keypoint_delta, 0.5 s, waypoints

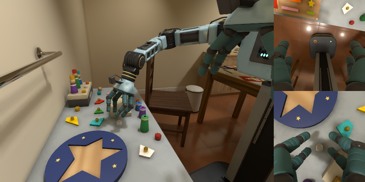R -78 292 472, -32 87 -38, -76 0 65, 34, tips 19 -25 131, 19 26 131, -19 25 132, -19 -25 132. L 189 71 238, 0 100 0, -39 0 92, 112, tips 19 66 131, 19 -66 131, -19 -66 131, -19 66 131. Base. Camera 368, 1 39 92, 100 -2 0

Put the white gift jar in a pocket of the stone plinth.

R499545500500501502505500494t500499500i500500500m500500500r500499500 L500500500500500500500500500 B500500500
